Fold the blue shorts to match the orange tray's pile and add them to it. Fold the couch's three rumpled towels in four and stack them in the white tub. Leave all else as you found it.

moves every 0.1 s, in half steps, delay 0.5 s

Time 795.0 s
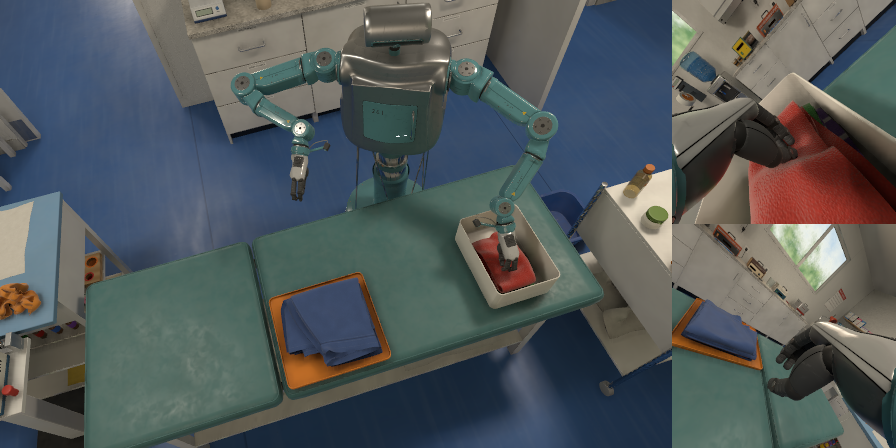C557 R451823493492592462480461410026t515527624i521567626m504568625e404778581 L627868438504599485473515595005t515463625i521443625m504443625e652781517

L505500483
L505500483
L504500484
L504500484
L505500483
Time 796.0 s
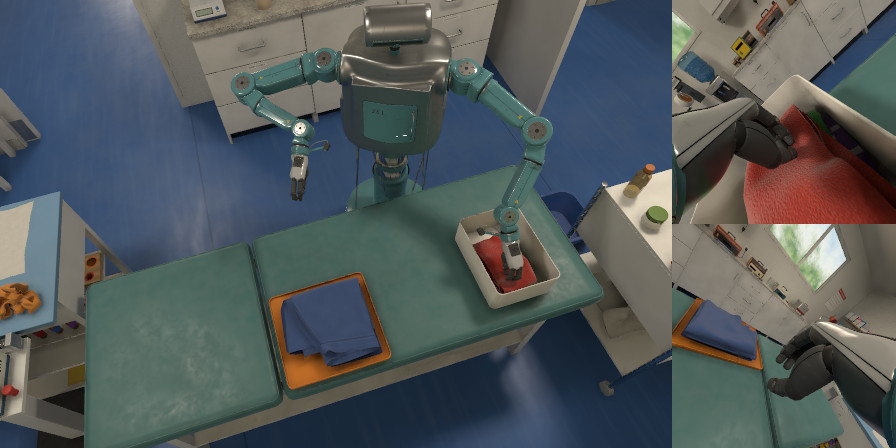C557 R451823493492592462480461410026t515527624i521567626m504568625e404778581 L629869430504599485473515595004t515463624i521444625m504444625e647782512

hold
hold
Lm499499501
L500494500
L500480500
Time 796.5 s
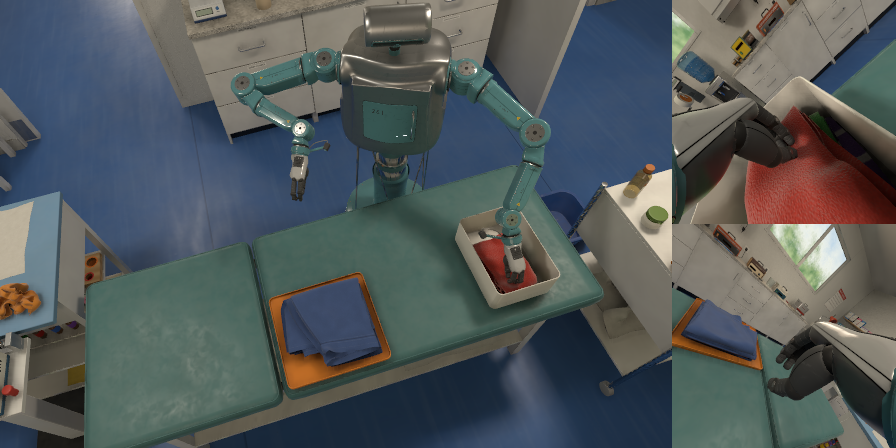C557 R451823493492592462480461410026t515527624i521567626m504568625e404778581 L630869427504599485473515595004t515463625i521444625m504444625e646782511

L499462502
L500446504
L496436509m501500500
L496434516
L494438526503500499500t500505500i500495500m501496500e526466522
L491440537t500510499i500490500m500490499
L487444542t500515499i500485500m500487499
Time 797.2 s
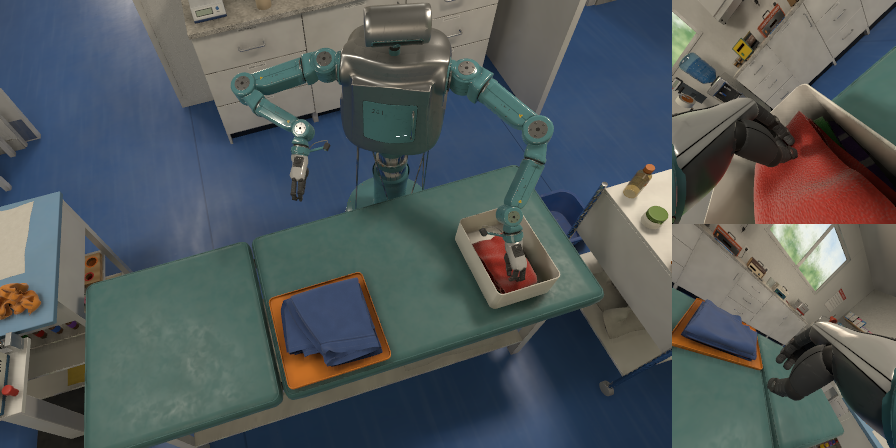C557 R451823493492592462480461410026t515527624i521567626m504568625e404778581 L630862428504599485473515595004t515463625i521444625m503443626e649778513

L485448546t500518500i500483500m500486500
L485454546t500519500i500482500m500484500
L486460548t500519500i500482500m500482500
L485464550500500500500t500518500i500482500m500480500
L485466552t500514500i500487500m500484500
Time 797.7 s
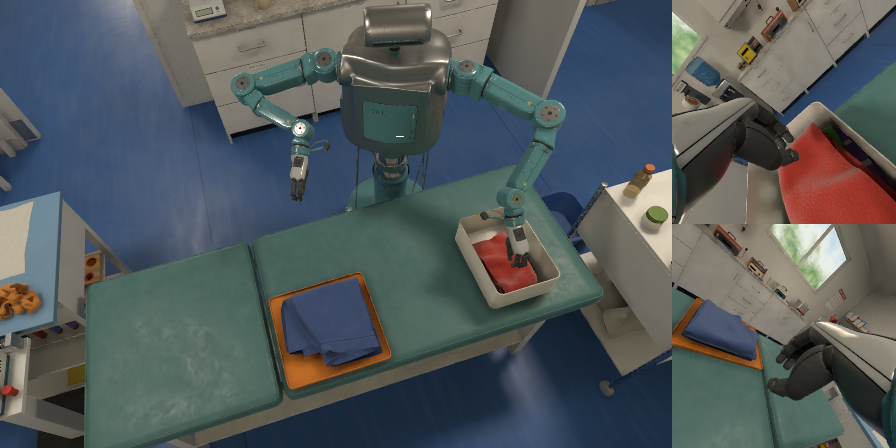C557 R451823493492592462480461410026t515527624i521567626m504568625e404778581 L628845435505599486473515595021t515471624i521434625m504435625e656770521

L484468554
L482470558
L482472560
L482474564
L483478562
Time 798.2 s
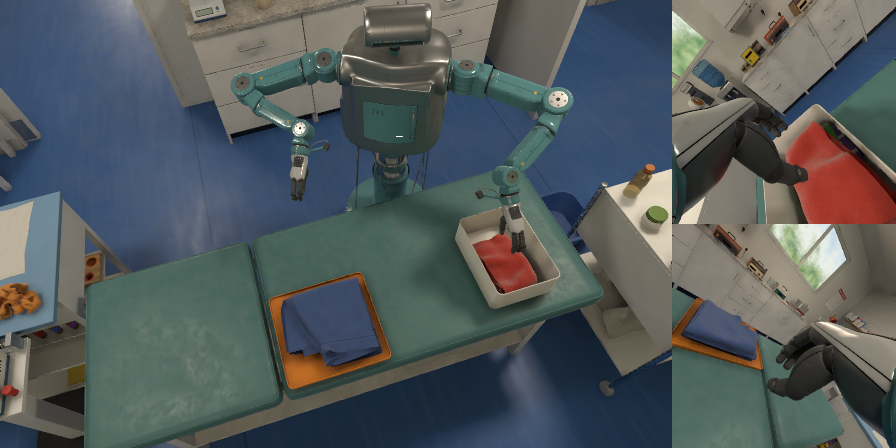C557 R451823493492592462480461410026t515527624i521567626m504568625e404778581 L624835448505599485473515595076t515499625i521407626m504408625e663768531

L483484556
L486492544
L490496535
L495496522
L496498509
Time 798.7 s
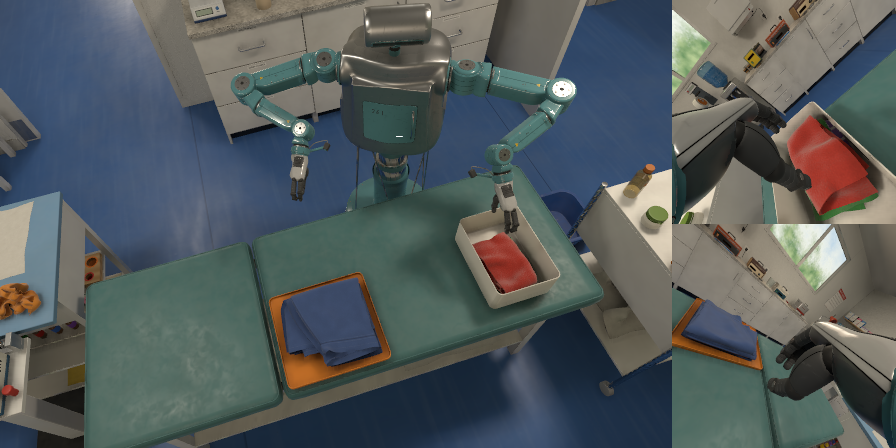C557 R451823493492592462480461410026t515527624i521567626m504568625e404778581 L619827465505599485473516595083t515502624i521405626m504404625e667768540

hold
hold
hold
Rt500496501i500503500m500503501 L487496495500502500500t500503500i500496500m500497500
Rt500491501i500509500m500509501 L472494490500506500500t500508499i500494500m500491500
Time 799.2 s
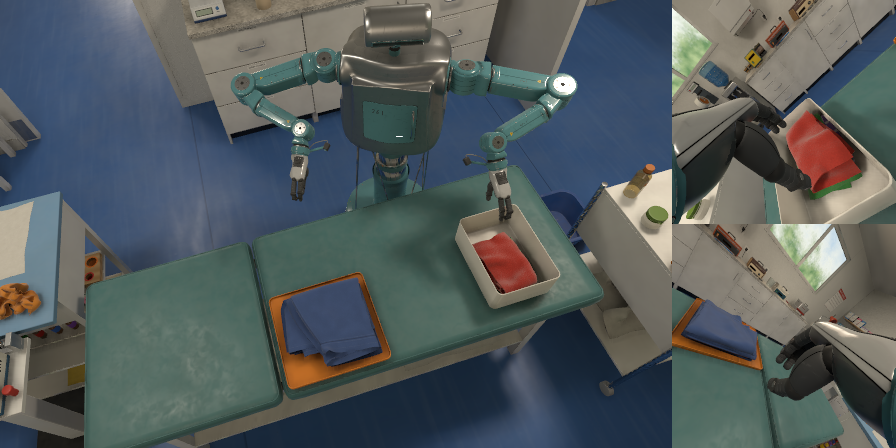C557 R451823493492592462480461410026t515527624i521567626m504568625e404778581 L617826473505599485473515595083t515502624i521405626m504404625e668768544

Rt500486500i500514500m500514500 L453490487500510500500t500509498i500494499m500490500
Rt500483500i500517500m500517500 L442488484500512500500i500494499
Rt500482500i500517500m500517500 L434486486500512500500t500503499e476490442
Rt500481500i500517500m500517500 L434486486500514500500e472484443
Rt501484499i500517499m500517499 L434488487500514500500
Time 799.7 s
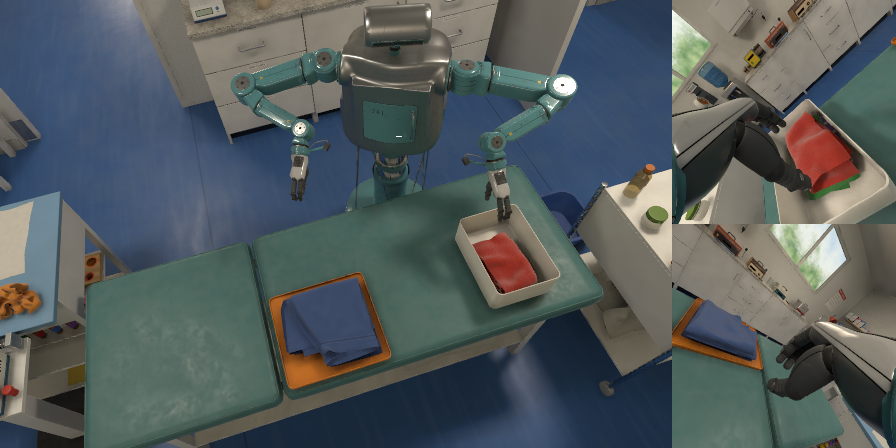C557 R451823493492592462480461410029t515525624i521569626m504569625e404778581 L615825472504599486474515595087t515504624i521402626m504402625e668768543

Rt500486498i500513498m500514499 L435488490500514500500
L436488493501514503500
Ri500503499 L435490494501514503500
L435492494500512500500
L437492495500512500500
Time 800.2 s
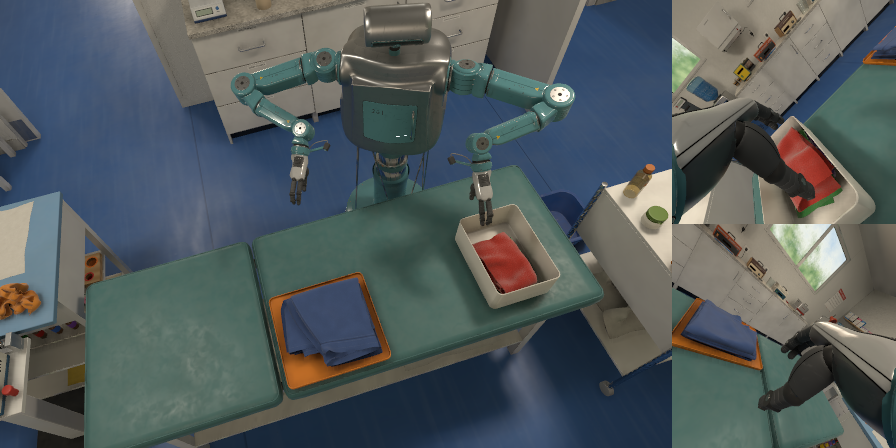C557 R451823493492592462480461410081t515499625i521595626m504595626e404778581 L599822468503599485485515598096t515512623i522394624m504394625e662766529

L437492500500512500500
L437492506499510502500e454488459
L437492510499510502500e455486462
L437492515500510500500
L436492519500510500500
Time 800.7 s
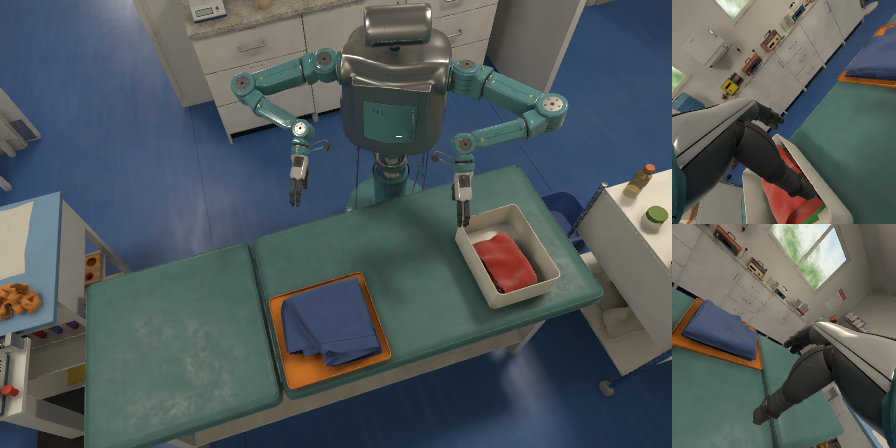C557 R451823493492592462480461410096t515488623i521606624m504606625e404778581 L580819466501599485498515599096t515512623i522394624m504394625e651764514

L436492523500510500500
L436494528500510500500
L437496530500510500500e443492470
L445496529500508500500e448490474
L454496526500506500500e455494479
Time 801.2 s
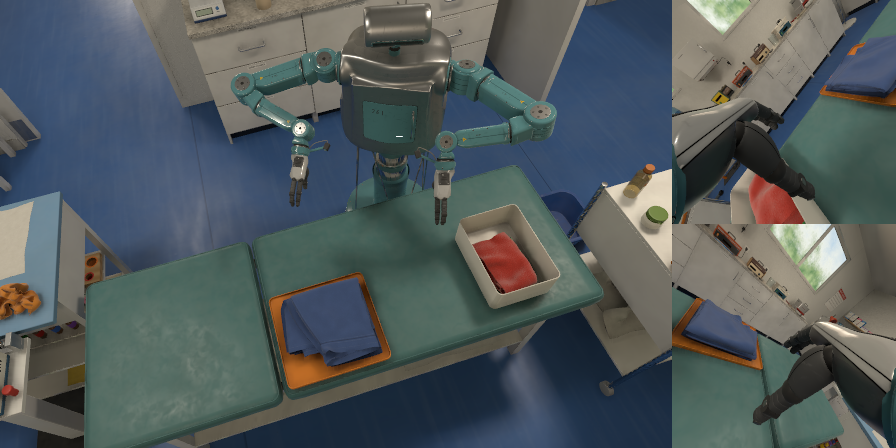C557 R451823493492592462480461410096t515488623i521606624m504606625e404778581 L563817469499599485507515599096t515512623i522394624m504394625e639761504

L465498522500506500500e465498485
L474498515
L486498507
L495500502502502501500
hold
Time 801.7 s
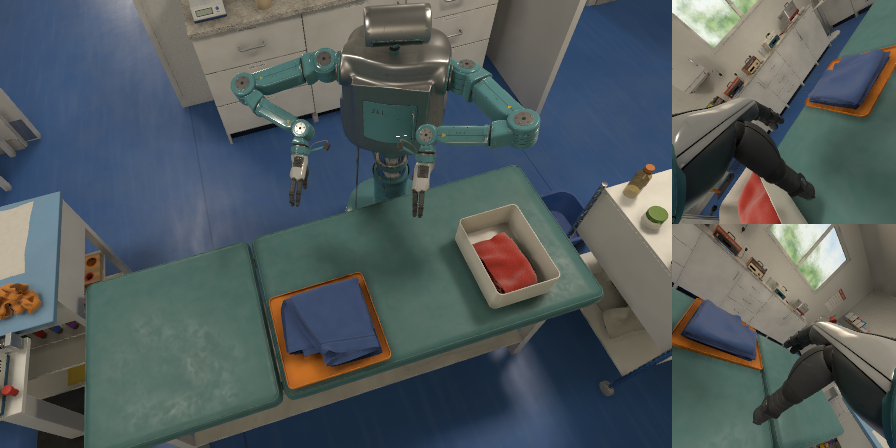C557 R451823493492592462480461410096t515488623i521606624m504606625e404778581 L549816476498599485514515598096t515512623i522394624m504394625e627760497

hold
hold
hold
hold
hold
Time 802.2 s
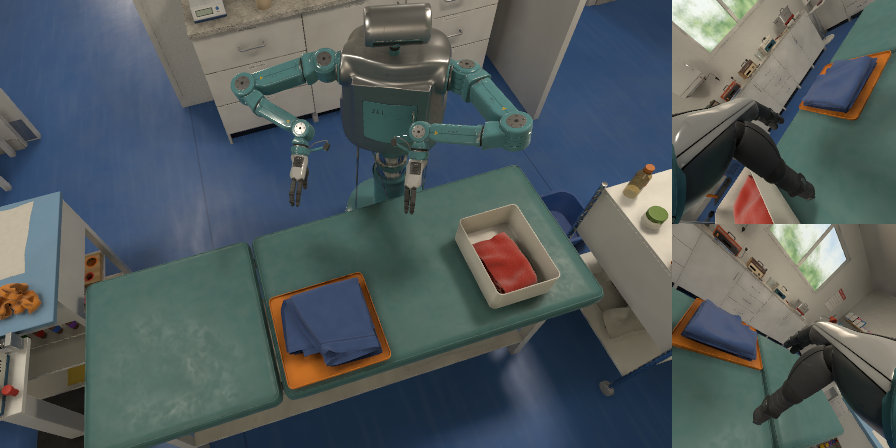C557 R451823493492592462480461410096t515488623i521606624m504606625e404778581 L545815479498599486517515598096t515512623i522394624m504394625e621760495

hold
hold
hold
hold
hold
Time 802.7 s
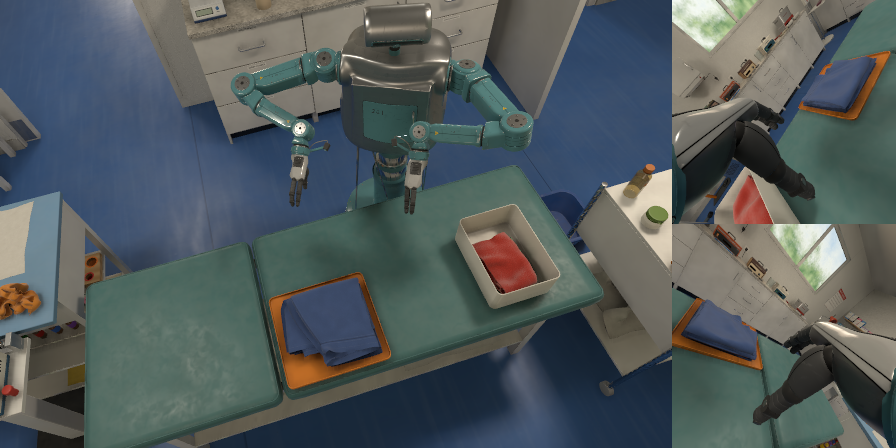C557 R451823493492592462480461410096t515488623i521606624m504606625e404778581 L545815479497599486517514598096t515512623i522394624m504394625e621760495

hold
hold
hold
hold
hold
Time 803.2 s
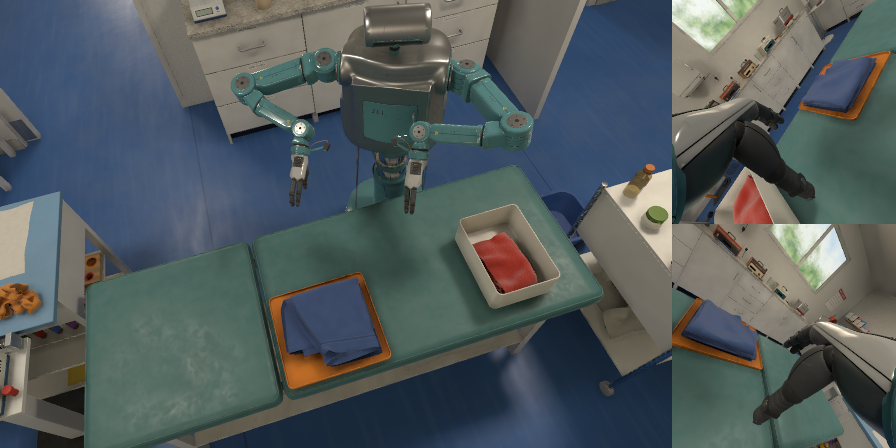C557 R451823493492592462480461410096t515488623i521606624m504606625e404778581 L545815479497599486517514598096t515512623i522394624m504394625e621760495

done
